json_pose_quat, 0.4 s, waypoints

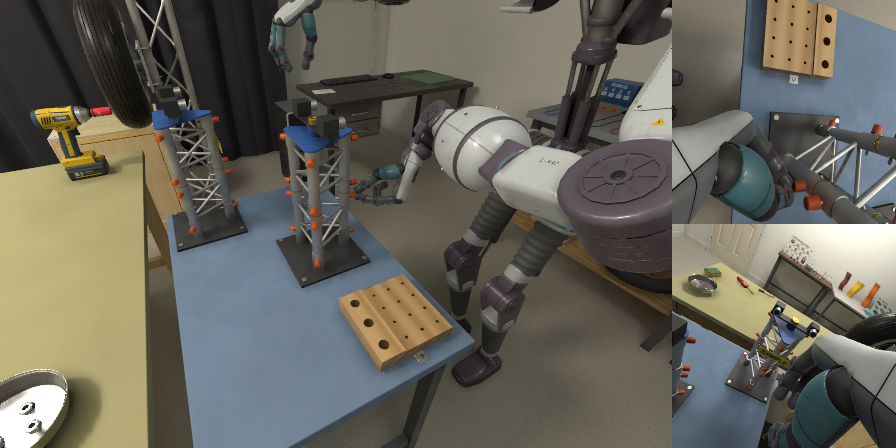R 561 -380 1134, 0 0 -100, 100 0 0, 28, tips 21 34 153, 34 83 154, 9 82 155. L 484 -105 865, 76 -54 -36, 5 -50 87, 0, tips 21 -51 152, 25 -68 155, 8 -55 85. Base. Camera 797 528 1283, -29 -75 -60, -93 36 -1
{"right": {"position": [0.561, -0.380, 1.134], "rotation": [0.001, -0.706, -0.708, 0.001], "gripper": 0.028, "thumb": [0.021, 0.034, 0.153], "index": [0.034, 0.083, 0.154], "middle": [0.009, 0.082, 0.155]}, "left": {"position": [0.484, -0.105, 0.865], "rotation": [0.445, 0.790, 0.231, 0.353], "gripper": 0.000, "thumb": [0.021, -0.051, 0.152], "index": [0.025, -0.068, 0.155], "middle": [0.008, -0.055, 0.085]}, "base": [0.000, 0.000, 0.000]}

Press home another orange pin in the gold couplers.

{"right": {"thumb": [0.021, 0.034, 0.154], "middle": [0.009, 0.083, 0.155]}, "left": {"position": [0.487, -0.105, 0.865], "rotation": [0.444, 0.790, 0.232, 0.352], "gripper": 0.001, "thumb": [0.022, -0.054, 0.152], "index": [0.025, -0.065, 0.154], "middle": [0.008, -0.055, 0.084]}}
